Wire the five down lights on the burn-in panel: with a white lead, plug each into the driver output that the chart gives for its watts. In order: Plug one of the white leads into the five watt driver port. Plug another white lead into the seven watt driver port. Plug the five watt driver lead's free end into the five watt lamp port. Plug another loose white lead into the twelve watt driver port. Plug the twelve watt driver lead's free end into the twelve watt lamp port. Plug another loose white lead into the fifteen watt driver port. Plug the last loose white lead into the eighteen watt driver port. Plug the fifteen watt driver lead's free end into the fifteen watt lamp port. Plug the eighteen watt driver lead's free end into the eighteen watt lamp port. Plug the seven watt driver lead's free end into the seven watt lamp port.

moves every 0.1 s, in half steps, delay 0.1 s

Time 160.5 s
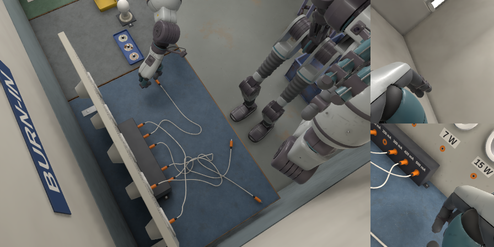C570 R472790412498600502423500436007t524539633i526578635m509555593e491696537 L555595293421527445523596515119t521514652i530370654m506370654e592715301

R507518547497538497500
R504518531499528498500
R502518517499518498500
R499514508502510499500
R500508503
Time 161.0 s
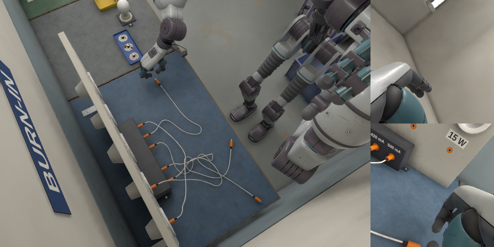C570 R473794420501600500410501456007t524539633i526578635m509555593e493698541 L555595293421527445523596515119t521514652i530370654m506370654e593715301

hold
hold
R506504495
R512508487e490498485
R520516477
R523522472498500501500
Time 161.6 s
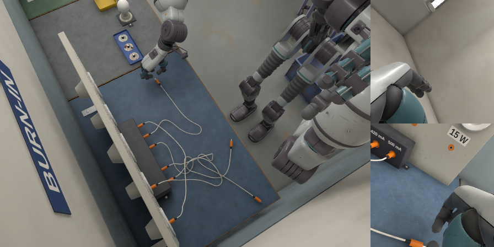C570 R476796418501600500410501455007t524539633i526578635m509555593e491698537 L555595293421527445523596515119t521514652i530370654m506370654e593715301

R526536475
R518540481
R509540489
R502534496
R500524500
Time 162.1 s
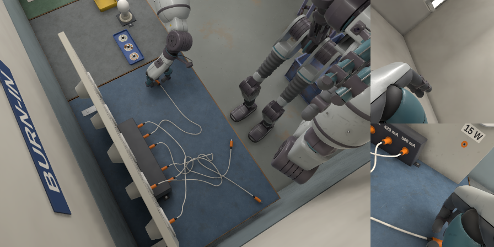C570 R480806413500600500411500455007t524539633i526578635m509555593e489704531 L555595293421528445523596515119t521514652i530370654m506370654e593715301

R500512500
R501506502i500500501
hold
hold
Rt500501500i500500501
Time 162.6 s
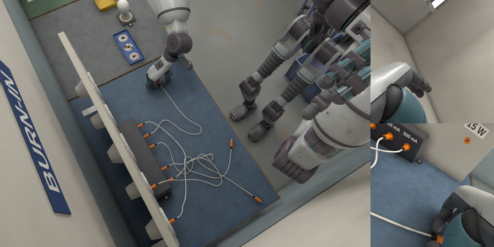C570 R479807413500600499410500455007t524539633i527577634m509555593e489705531 L555595293421527445523596515119t521514652i530370654m506370654e593715301

Rt500505500i500496501
hold
hold
Rt500503500i501496500
R504506502i501496500
Rt500502500i501496501
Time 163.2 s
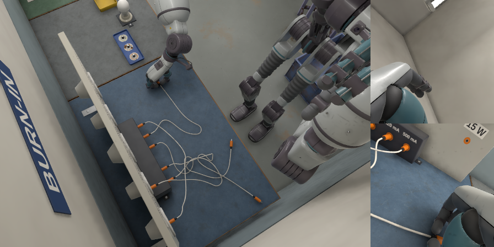C570 R479807413500600499410500456000t524545633i527573634m509555593e489705531 L555595293421527445523596515119t521514652i530370654m506370654e593715301

Rt500503500i500496501
Rt500499500i500501501
Rt501508496i501492496m500500498
R504506502t502518490i503483490m500499496
Rt504524485i505477485
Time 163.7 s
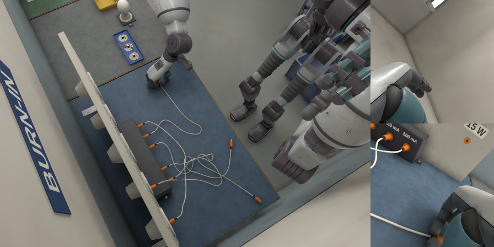C570 R479807413500600499410500455000t525548632i528569633m509555592e489705531 L555595293421527445523596515119t521514652i530370654m506370654e593715301

Rt504523486i504479487m500500496
Rt504521488m500500496
Rt504519489i503482489m500500496
Rt504517491i503483490m500500496
Rt504515492i503485492m500500496
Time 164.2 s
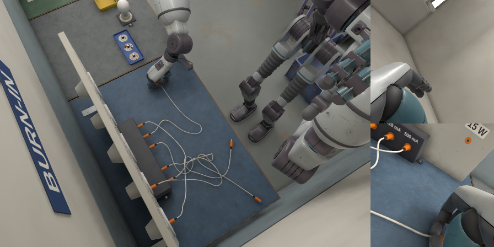C570 R480807413500600500411500455000t523550631i529568634m509554585e489705531 L555595293421527445523596515119t521514652i530370654m506370654e593715301

R500502500500498500500t503512494i502487494m500501497
R497494500500496500500t502510495i501490495m500501499
R496482498500494500500e500484506
R489466494500484500500t502512494i498490494m500500502
R480454486499470498500i502488493
